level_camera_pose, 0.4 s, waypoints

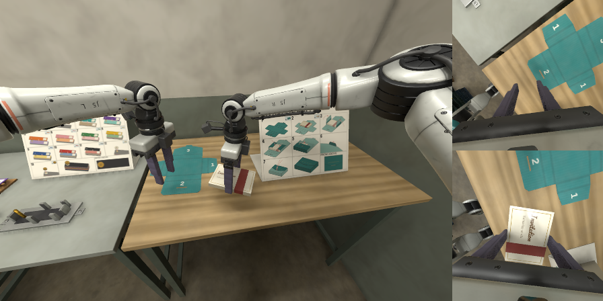R 25 401 378, 0 100 0, 29 0 96, 105. L -205 367 361, -2 100 -2, 29 3 96, 50. Base. Camera 501, 0 59 80, 100 0 0
R506600345500600500529500596105 L449592340498600498529503596050 B500500500

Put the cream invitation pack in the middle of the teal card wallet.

R506600345500600500529500596100 B509500500
